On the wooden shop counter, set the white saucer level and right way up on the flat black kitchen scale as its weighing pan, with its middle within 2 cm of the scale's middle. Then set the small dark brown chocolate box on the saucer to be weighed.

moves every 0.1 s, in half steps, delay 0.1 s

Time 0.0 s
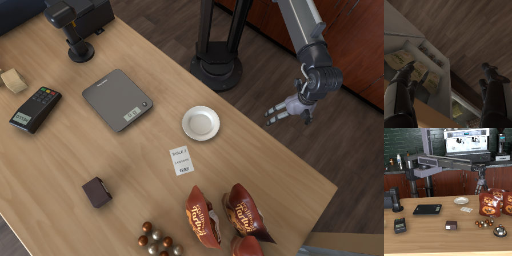C566 R597695348500600500600500506126t518426647i518574647m482574647r482426647e594633373

hold
R500494500
R500482500e500482500
R500464500e500468500
R500450500e500456500
R500442500e500454500
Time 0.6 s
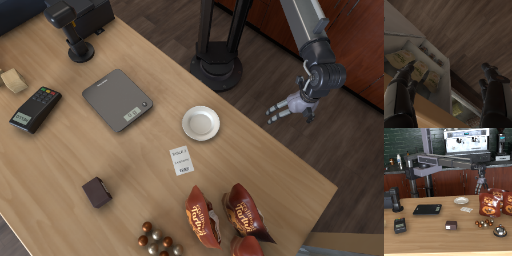C566 R597688348500600500600500506126t518426647i518574647m482574647r482426647e594627373

R500442500e500454500
R500444500e500454500
R500452500e500456500
R500466500e500466500
hold
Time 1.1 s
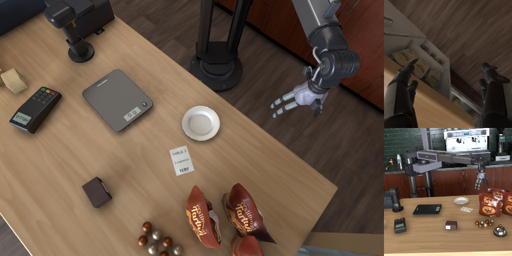C566 R597676348500600500600500506126t518426647i518574647m482574647r482426647e594615373

hold
hold
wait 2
Rt500498499i500502499m500502499r500498499
Rt500491495i500509495m500509495r500491495
Rt500482488i500519489m500519489r500481489
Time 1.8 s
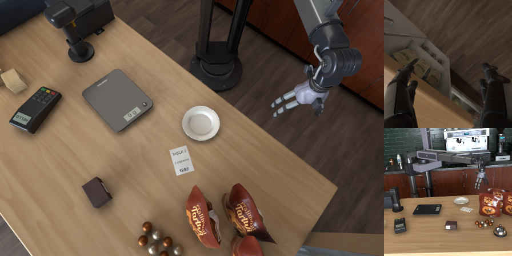C566 R597677348500600500600500506126t518424645i518576646m482576646r482424646e594615373

Rt500477483i500525484m500525484r500475484
Rt500481485i500521486m500521486r500479486
hold
hold
Ri500502498m500502498r500498498
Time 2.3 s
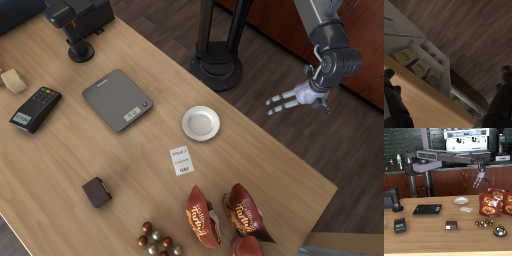C566 R597676348500600500600500506126t518399627i518602629m482602629r482398629e594615373

hold
R496500500500502500500t500506505i500494504m500494504r500506504
R490500499500506500500t500511509i500488507m500488507r500512507
R480500497500512500500t500511509i500487508m500487508r500513508
R468500496500520500500t500503502i500494504m500494504r500506504
R454502495500528500500t500513507i500478510m500478510r500522510
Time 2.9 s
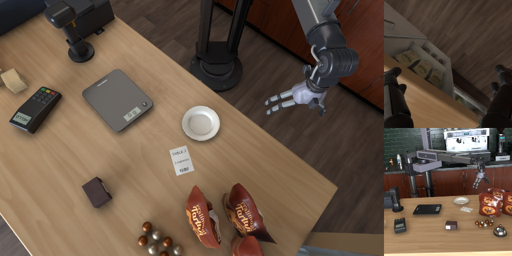C566 R593676348500600500600500497126t518409636i518590636m482590636r482410636e590615372

R444500494500534500500t500501500i500498501m500498501r500502501
R440500492500536500500t500512506i500482507m500482507r500518507
R440500492500536500500t500496499i500508497m500508497r500492497
R440502494500536500500t500503502i500495503m500495503r500505503
R440500494500536500500t500502503i500503501m500503501r500497501
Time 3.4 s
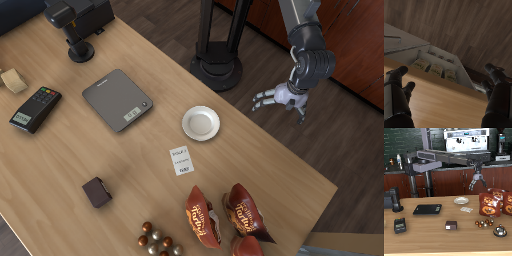C566 R577677346500600500594500465126t518415639i518582641m482582641r482418641e576615371

R440500494500538500500t500499500i500504498m500504498r500496498
R440500492500536500500t500496498i500508496m500508496r500492496
R440500492500536502500
R440500494500536502500t500497498i500504497m500504497r500496497
R440500494500538500500
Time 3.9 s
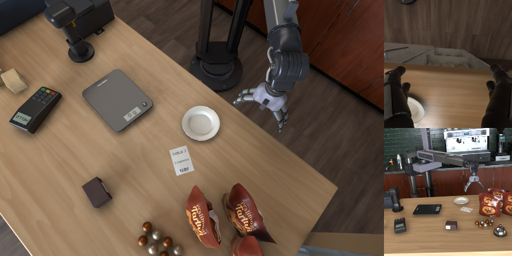C566 R561677344500600500577500436126t518413638i518587639m482587639r482413639e562615369

R438500494500536500500
R442500492500536500500
R440500492500536500500
R440500492500536500500
R440500494500536500500
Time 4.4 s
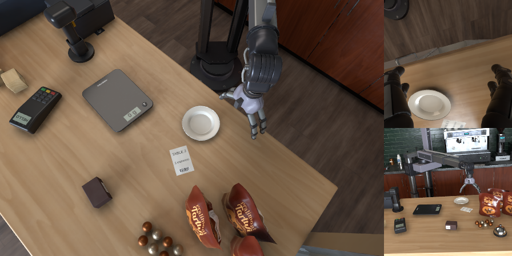C566 R545677342500600500551500414126t518412638i518588638m482588638r482412638e548615366

R438500494500538500500
R442500492500536500500
R440500492500536502500
R440500494500536502500
R440500494500536500500
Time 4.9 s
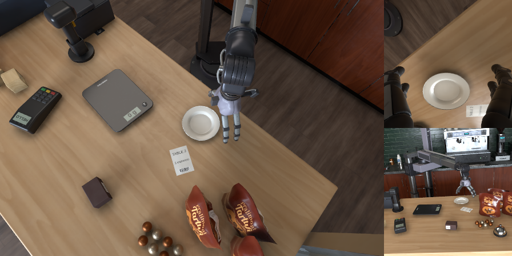C566 R529677340500600500519500402126t518412638i518588638m482588638r482412638e534615364

R438500494500536500500
R446500492500532500500
R454500495500528500500
R470500496500520500500
R478500499500514500500
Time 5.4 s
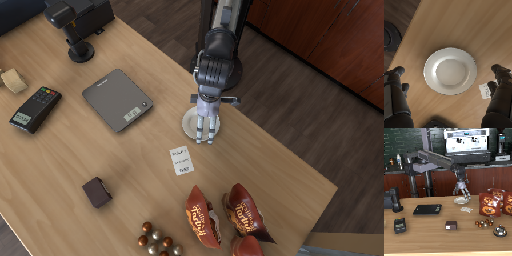C566 R516677338500600500491500400126t518412638i518588638m482588638r482412638e522615362

R488500499
hold
R500500500500500502500
hold
hold
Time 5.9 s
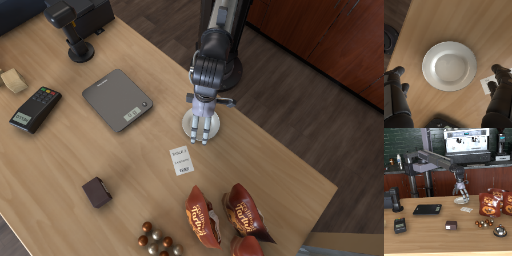C566 R515677338500600500488500401126t518412638i518588638m482588638r482412638e521615362

R500504500
R500518500e500518500
R500532500e498532500
R500540498e498540500
R500532498e500532500
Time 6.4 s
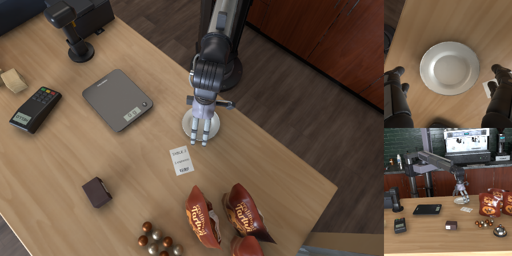C566 R515682338500600500488500401126t518412638i518588638m482588638r482412638e521621362

R500518500e500518500
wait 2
R500498500
hold
Rt500504503i500498502m500498502r500502502
R502500498t500510506i500493505m500493505r500507505
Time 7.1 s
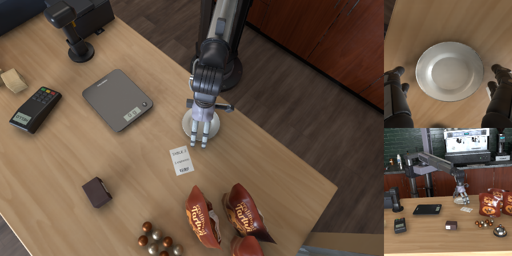C566 R515684338500600500488500401126t518412638i518588638m482588638r482412638e521623362

R502500494t500514509i500488508m500488508r500512508
R502500494t500512506i500487507m500487507r500513507
Rt500509503i500487505m500487505r500513505
Rt500507500i500487502m500487502r500513502
Rt500504500i500493501m500493501r500507501
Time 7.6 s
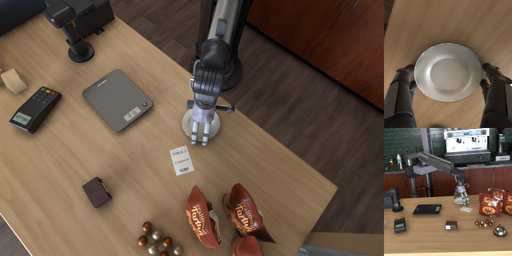C566 R515684337500600500488500401125t518429647i518571646m482571646r482429646e521623361

Ri500494500m500499500r500505500
Rt500496499i500496501m500496501r500505501
Rt500498500i500488503m500486503r500513503
Rt500504502i500480504m500478504r500521504
Rt500508503i500477504m500476504r500524505
hold
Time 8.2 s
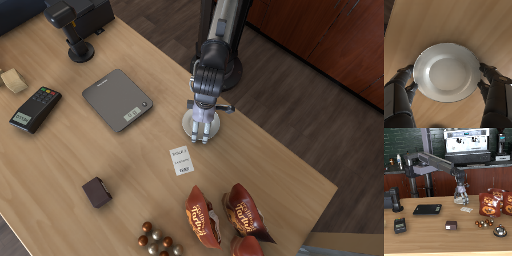C566 R515684337500600500488500401120t518429647i518565647m482566647r482430646e521623361

Ri500480503m500479503
hold
Rm500480503
hold
R500498500
R500490500e500490498
R500476500e500476498
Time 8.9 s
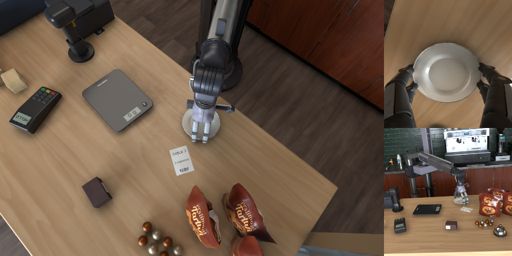C566 R515684337500600500488500401119t519429647i518564647m482565647r482430646e521622362

R500464500e500464500
R500460500e498462500
R500472500e498472500
hold
hold
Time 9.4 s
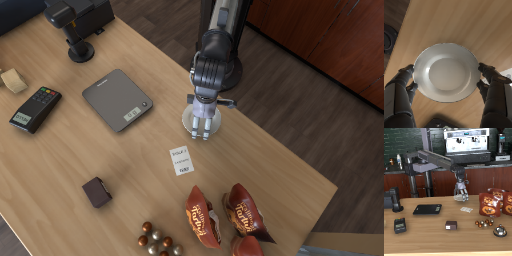C566 R515676337500600500488500401119t519429647i518564647m482565647r482430646e521615361

hold
hold
R492500501500504500500
R484500505500510500500
R467500510500516500500
R453500515500524500500
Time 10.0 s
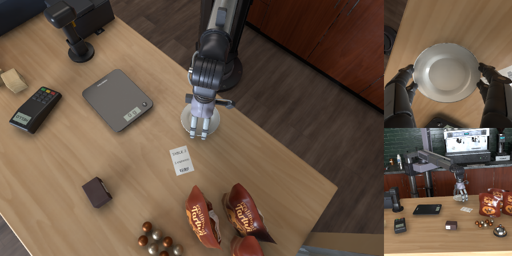C566 R513677338500600500483500401119t519429647i518564647m482565647r482430646e517615362

R441500518500530500500
R430500521500534500500
R428500521500536500500
R428500521500536500500
R430500521500536500500
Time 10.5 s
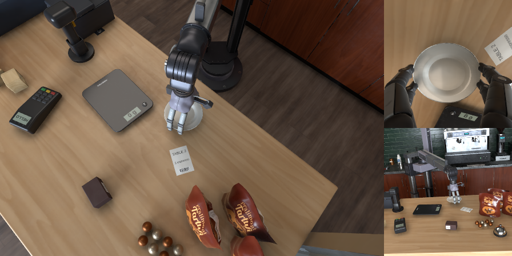C566 R495677343500600500455500411119t519429647i518564647m482565647r482430646e501615367

R428500521500536500500
R428500521500536500500
R428500521500536500500
R428500521500536500500
R426500521500534500500
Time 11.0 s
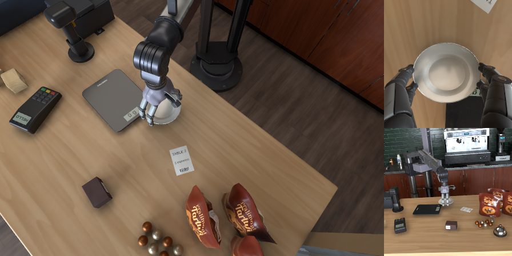C566 R477677348501600500428500430119t519429647i518564647m482565647r482430646e484615372

R428500521500536502500
R430500521500536502500
R428500521500536500500
R426500521500536500500
R428500521500536500500i500482503r500526505
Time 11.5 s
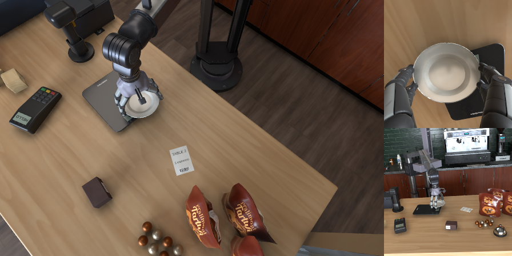C566 R457677354500600500410500457119t519429647i518564647m482565647r482430646e467615376

R428500521500536500500
R441500518500528500500
R453500515500522500500
R471500508500516500500
R482500507500510502500
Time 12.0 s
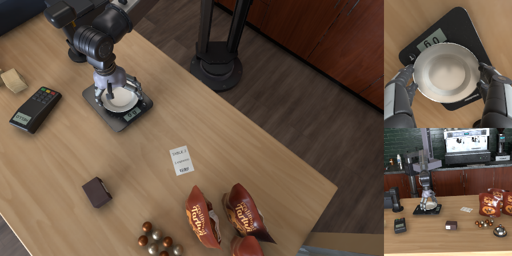C566 R442677358501600500401501483119t519429647i518564647m482565647r482430646e454615380

R492500503502504502500
hold
R500500500500500500500
hold
hold
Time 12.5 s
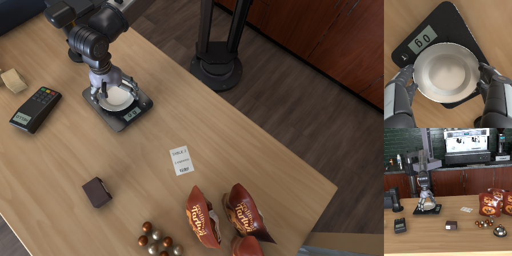C566 R440677359500600500401500486119t519429647i518564647m482565647r482430646e453615380

R500508500e498508500
R500518498e498518500
R500522500e498522500
hold
R500502500
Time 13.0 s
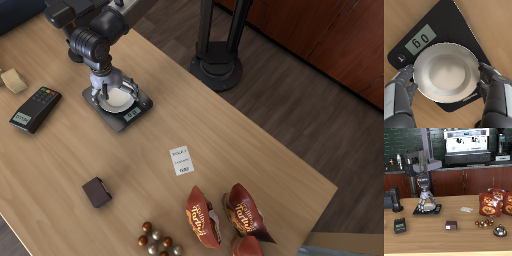C566 R440680359500600500401500486119t519429647i518564647m482565647r482430646e453618380

hold
R500500500500500498500
R500500500
Rt500505502i500485503m500484503r500521504
Rt500502500i500494501m500494501r500508502
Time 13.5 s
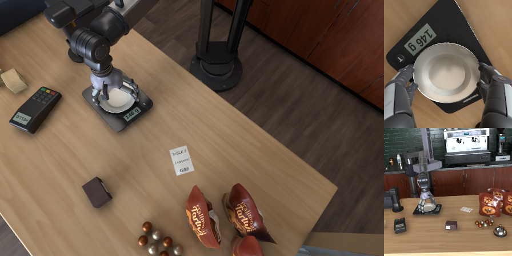C566 R440680359500600500401500486119t519429647i518564647m482565647r482430646e453618380

Rt500499500i500501500m500501500r500499500
Rt500499500i500501500r500499500
Rt500498500i500502500m500502500r500499500
Rt500498500i500502500m500502500r500499500
Rt500496499i500506500m500506500r500496500
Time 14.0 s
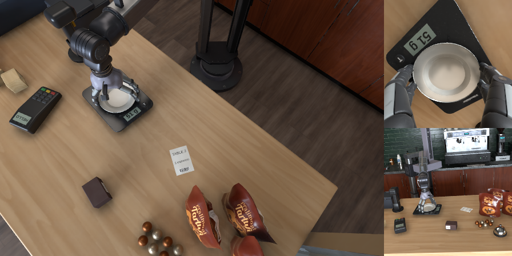C566 R440680359500600500401500486124t519426646i518567647m482568647r482427645e453618380

Rt500492496i500513497m500512497r500491497
Rt500490494i500515494m500514494r500490495
Rt500493496
Rt500497498
Ri500503498r500498499
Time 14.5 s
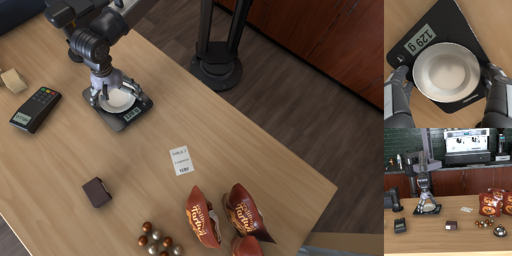C566 R440680359500600500401500486126t519416641i518582642m482582642r482417641e453618380

hold
Rm500501500
hold
R500502498496500500500
R500500496492502499500
R501498492486504497500
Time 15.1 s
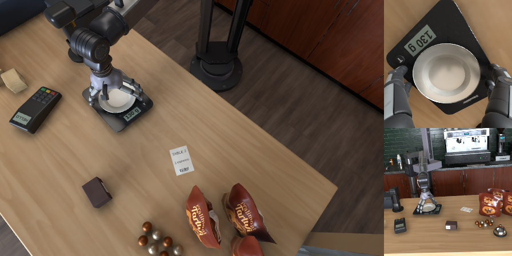C566 R440680358501600497401500486126t519416641i518584641m482584641r482416640e452619381

R501496486478506497500
R502494476472508498500
R502490468468510498500
R501486462466514498500
R499482460468516498500
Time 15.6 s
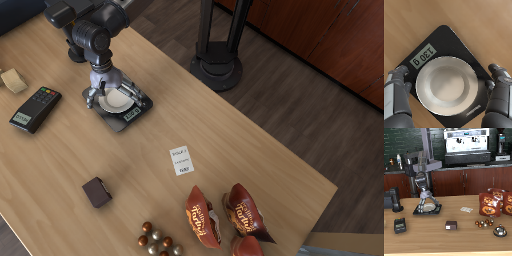C566 R440678350502596473400500495126t519416641i518584641m482584641r482416640e452619388

R497478452468518500500
R498476448470520502500
R500474444472522502500
R500472440472524502500
R498472438474524504500
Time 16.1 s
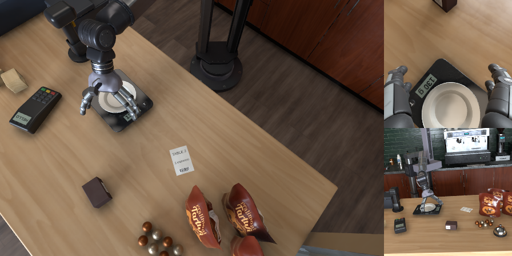C566 R440671336494586449401501513126t519416641i518584641m482584641r482416640e457619389

R496470434476526506500
R496470434478528506500
R496470434478528506500
R498474440482524507500
R499478450485520507500
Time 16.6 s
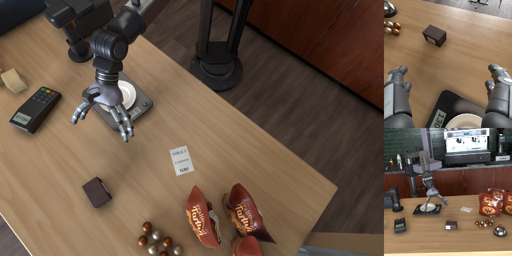C566 R438664318476573437407501537126t519416641i518584641m482584641r482416640e465619379

R500486468492514505500
R499490480494508502500
R499494492498504502500
R498498498
R500500500500500500500
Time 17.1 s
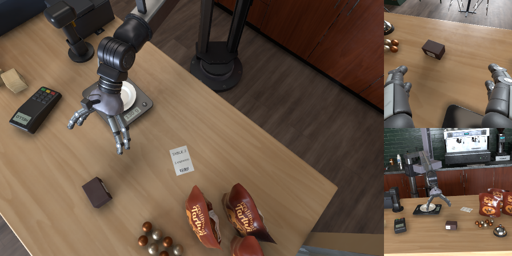C566 R438661313469570435410500544126t519416641i518584641m482584641r482416640e469619375

hold
hold
R500496494498502502500t500504502i500497502m500496502r500503502
R499492484496506504500t500509505i500492505m500491505r500508505
R498484466492512505500t500513506i500488506m500487506r500512506
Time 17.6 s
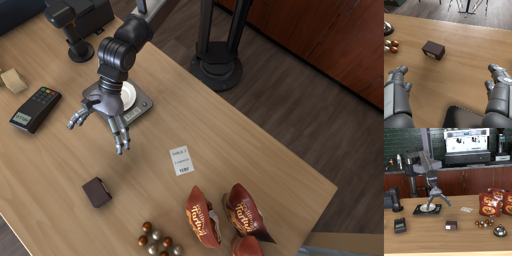C566 R438660312467568435411500545126t519419643i518582642m482581642r482418642e469619374

R499476452487516507500t500511504i500487504m500488504r500512505
R500468438483518511500t500508501i500488502m500489502r500512502
R499462432481520513500t500504500i500489501m500489501r500511501
R497460430481522515500t500502500i500489500m500489500r500512500
R499458428481522515500t500503500i500495500m500496500r500505500
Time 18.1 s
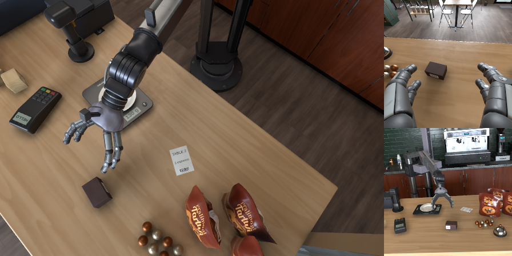C566 R437652295450554433420500560115t519432647i518563647m482563647r482437647e478619360

R497456428481522515500t500508500i500496500m500496500r500504500
R499456430481522517500t500504500i500498500m500498500r500502500
R498462442485520515500t500504501i500490501m500489501r500511501
R499468452489516513500t500501500i500499500m500499500r500502500
R498476468491510509500t500502500i500498500m500498500r500502500
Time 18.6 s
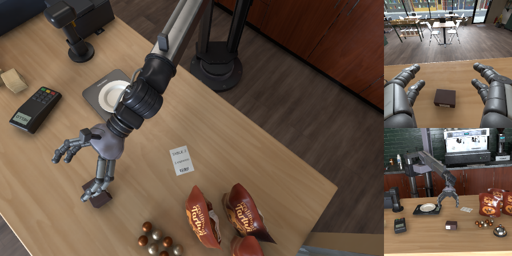C566 R436641279432537437432500573100t519438647i518555647m482555647r482446647e486619341

R497486482494506506500t500508500i500493500m500493500r500507500
R499492492t500501500i500502500m500502500r500498500
Rt500501500r500496500
Ri500506499m500506499
Rm500503499r500497499
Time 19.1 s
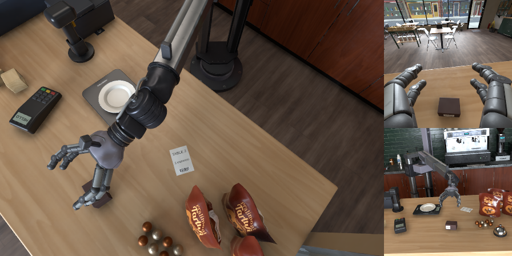C566 R436639276429534438434500575099t519441647i518557647m482557647r482443647e487619338

hold
R500508500i500501500e500506500
R500520500e500518500
R500534500e500532500
R500544500e500542500
R500554500e498546498
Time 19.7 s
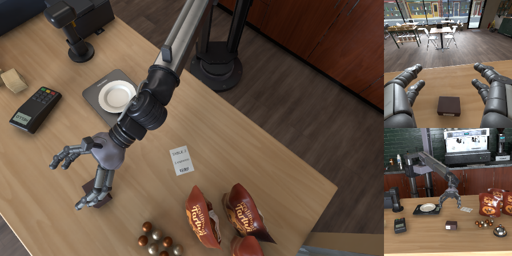C566 R436644276429534438434500575101t519442647i518559647m482558647r482442646e487625338

R500560500e498546498
R500558500e498544498
R500552500e500544498
R500552500e500544500
R500552500e500544498
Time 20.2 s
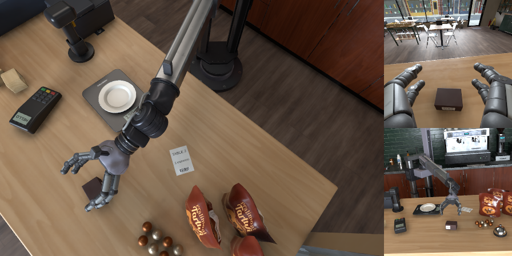C566 R436658276430536438434500575101t519442647i518559647m482558647r482442646e487637338

R500552500e500546500
R500550500e500546500
R500550500e500546500
R500550500e500544500
R500546500e500544500
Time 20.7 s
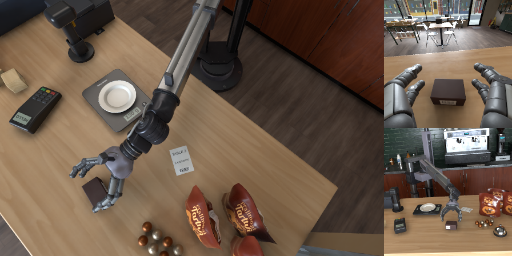C566 R436671276430536438434500575101t519442647i518559647m482558647r482442646e487650338

R500536500e502542500
R500522500e502526500
Re500508500
hold
R500498500
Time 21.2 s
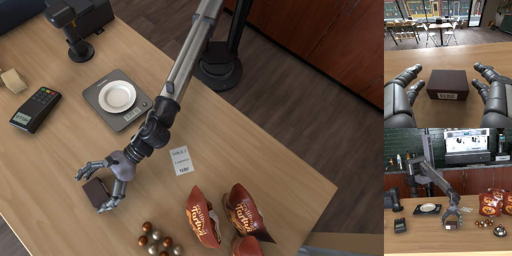C566 R436677276429534438434500575101t519442647i518559647m482558647r482442646e487656338

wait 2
Rt500505499i500495500m500495500r500506500
Rt500511499i500489500m500489500r500511500
Rt500511500i500488500m500488500r500513500
Rt500508500i500488500m500488500r500513500
Rt500505500i500488500m500488500r500512500
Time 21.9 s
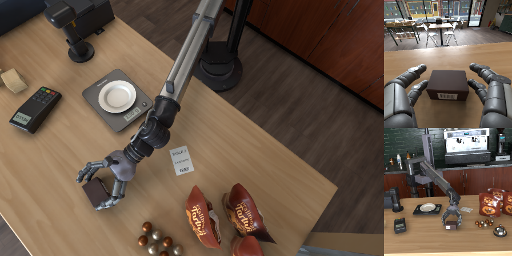C566 R436677276429534438434500575078t519453647i518547647m482547646r482454646e487656338

Rt500504500i500489500m500495500r500505500
Rt500505500i500495500m500501500r500499500
Rt500507500i500496500m500501500r500499500
Rt500498500m500497500r500503500
Rt500502499i500489498m500487499r500513499
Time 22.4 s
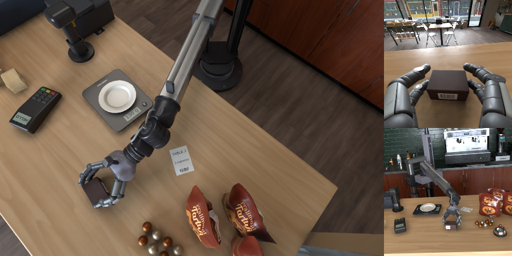C566 R436677276429534438434500575061t519460647i518537647m482545647r482455646e487656338

Rt500509499i500480496m500477497r500523497
Rt500517497i500474493m500470494r500530494
Rt500514498
Rt500497501i500516503m500493500r500506500
Rt500491502m500492500r500507500
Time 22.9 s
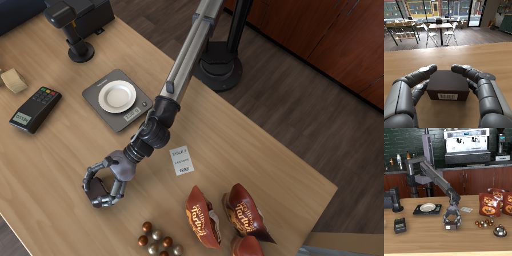C566 R436677276429534438434500575026t519472645i518514641m482543646r482457646e487656338

Rm500490500r500509500
Rm500488500r500511500
Rm500487500r500512500
Rm500486499r500513499
R500496500m500485499r500515499
R500484500m500483499r500516499e500482498
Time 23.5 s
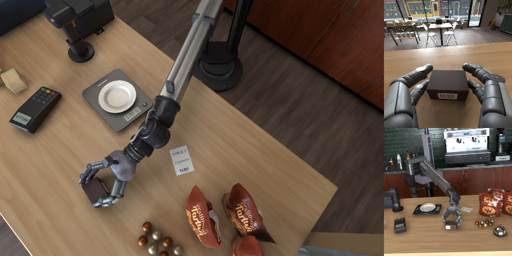C566 R436677276429534438434500575057t519463646i518536646m482543647r482457647e487656338

R500466500m500482498r500517498e500468500
R500454500m500481498r500518498e500458500
R500450500m500480498r500520498e500454500
R500458500m500479497r500521497e500456500
R500472500m500478496r500522497e500470500
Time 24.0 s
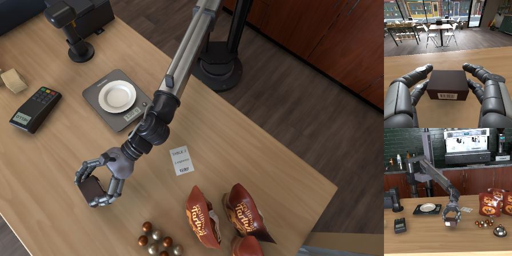C566 R436667276429534438434500575057t519463646i518536646m482543647r482457647e487645338

Rm500477496r500523496e500488500
Rm500476496r500525496
Rm500475496r500526496
Rm500474495r500527495
Rm500473495r500528495
R502498504m500472495r500529495
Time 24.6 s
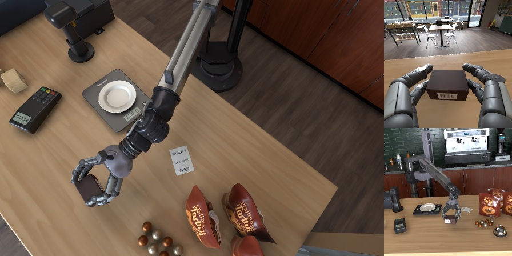C566 R436665276429534438434500575057t519463646i518536646m482542647r482457647e487644338

R501498514m500471494r500530494
R502500530m500470494r500531494
R502500552m500469493r500533493
R505500573m500468493r500534493
R506498589m500467492r500535492
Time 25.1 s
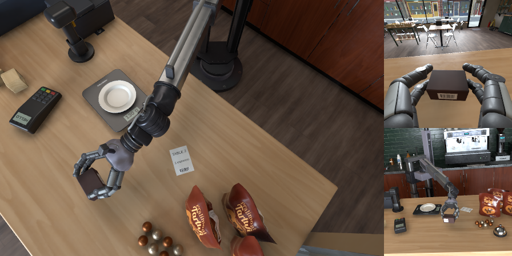C566 R436665284429534438434500575057t519463646i518536646m482542647r482457647e488644348

R506498595m500466492r500536492
R505500599m500465491r500536491
R507500597m500464491r500537491
R507500601m500463490r500538490
R507500599m500462490r500539490
